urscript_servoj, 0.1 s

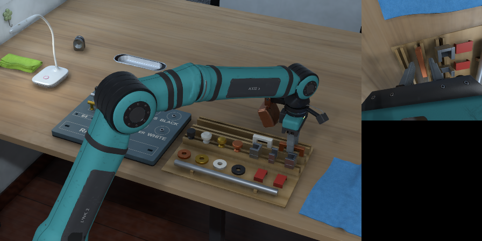R joints 43 24 83 0 72 -123, 670 -563 814, 0 0 -100, -99 16 0, 36. Camera -801 -661 1935, 78 24 -58, 28 -96 -2
servoj([0.7465, 0.4274, 1.4445, 0.0016, 1.2621, -2.1523])
rq_move(172)

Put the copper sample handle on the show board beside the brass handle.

servoj([0.7471, 0.4299, 1.4521, 0.0018, 1.2512, -2.1531])
